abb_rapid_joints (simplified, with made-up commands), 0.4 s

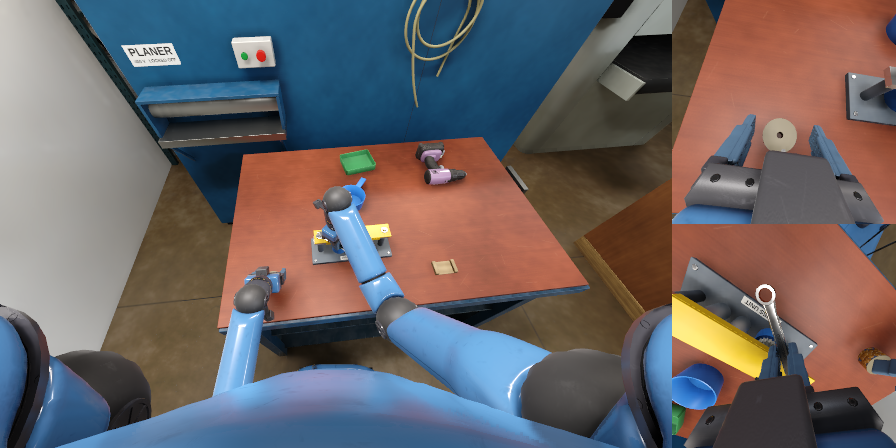R joints -26 23 87 -1 -110 152, 526 -7 126, 1 -1 -100, -80 60 -1, 14. L joints -3 -22 119 -6 -57 8, 440 215 75, 64 5 -77, 8 -100 -1, 78. Torso joints 830. Base. Head 0 55. Camera 105 -3 845, 57 0 -82, 0 -100 0
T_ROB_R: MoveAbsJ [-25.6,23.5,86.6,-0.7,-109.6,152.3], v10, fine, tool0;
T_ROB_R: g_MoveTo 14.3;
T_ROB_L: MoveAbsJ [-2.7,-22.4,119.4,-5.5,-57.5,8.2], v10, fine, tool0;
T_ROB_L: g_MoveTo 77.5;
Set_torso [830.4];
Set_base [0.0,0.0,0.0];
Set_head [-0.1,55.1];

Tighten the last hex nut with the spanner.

T_ROB_R: MoveAbsJ [-26.3,23.1,87.1,0.1,-110.4,157.5], v20, fine, tool0;
T_ROB_R: g_MoveTo 0.2;
T_ROB_L: MoveAbsJ [-2.3,-22.7,119.7,-5.2,-57.3,7.8], v10, fine, tool0;
Set_base [0.0,0.2,0.0];
